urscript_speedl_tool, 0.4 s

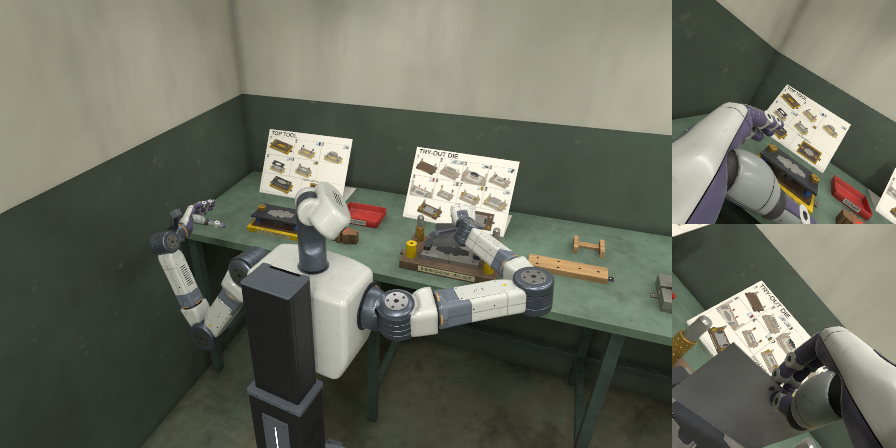R 396 887 1531, 20 76 62, -5 -62 78, 0, tips 15 37 123, 25 49 125, 5 48 124, -10 43 56, -22 42 51. L -425 821 1520, 84 23 49, 43 28 -86, 96, tips 15 12 123, 21 -106 124, 4 -106 125, -13 -107 122, -28 -104 102. Base. Camera 1075, -1 50 87, 100 3 0

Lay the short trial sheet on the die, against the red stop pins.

speedl(in_tool([0.022, -0.009, 0.017, 0.10, -0.29, 0.36]), a=5) # right
rq_move(255) # right
set_thumb([0.000, 0.000, 0.000]) # right
set_index([0.000, 0.000, 0.000]) # right
set_middle([0.000, 0.000, 0.000]) # right
set_ring([0.000, 0.000, 0.000]) # right
set_little([0.000, 0.000, 0.000]) # right
speedl(in_tool([0.000, 0.000, 0.000, 0.00, 0.00, 0.00]), a=5) # left
rq_move(0) # left
set_thumb([0.000, 0.000, 0.000]) # left
set_index([0.000, 0.000, 0.000]) # left
set_middle([0.000, 0.000, 0.000]) # left
set_ring([0.000, 0.000, 0.000]) # left
set_little([0.000, 0.000, 0.000]) # left
set_base([0.000, 0.000, 0.000])
